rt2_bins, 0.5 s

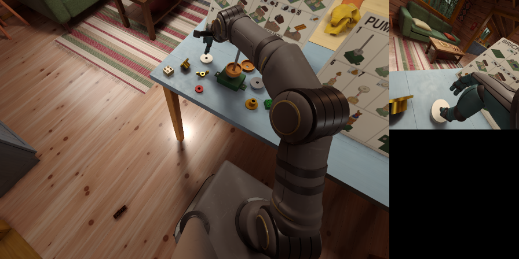R 469 474 853, -6 22 -97, 84 53 7, 39, tips 12 14 104, 20 66 106, 5 64 105. Base. Head 35 66. Camera -11 194 1314, 33 23 -91, 57 -82 0

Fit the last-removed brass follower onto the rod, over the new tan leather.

0 94 133 150 174 151 88 135 128 129 129 128 127 128 128 128 128 128 128 128 128 128
